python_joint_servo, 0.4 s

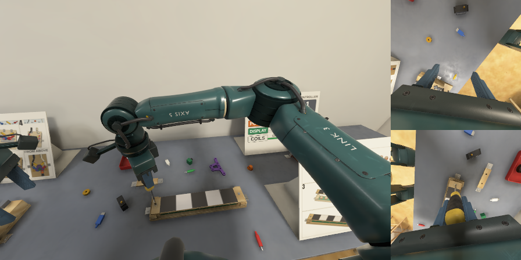R joints 102 -1 -93 91 -79 87 -27, 366 94 188, 1 -1 -100, 87 49 0, 29. L joints 114 87 -100 123 -81 101 -36, 330 378 212, 0 1 -100, -96 -29 0, 76. Torso joints 422. Base. Head -8 34. Camera 116 -12 518, 82 -11 -56, -14 -99 0
right.servo_j([1.781, -0.020, -1.627, 1.593, -1.373, 1.521, -0.477])
right.gripper.move(0.029)
left.servo_j([1.984, 1.519, -1.739, 2.149, -1.420, 1.769, -0.636])
left.gripper.move(0.076)
torso.move(0.422)
base.move(0.000, 0.000, 0.000)
head.move(-0.138, 0.600)

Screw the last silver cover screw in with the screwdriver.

right.servo_j([1.820, -0.032, -1.677, 1.575, -1.319, 1.484, 0.424])
right.gripper.move(0.000)
left.servo_j([1.985, 1.518, -1.738, 2.147, -1.420, 1.769, -0.637])
head.move(-0.137, 0.599)
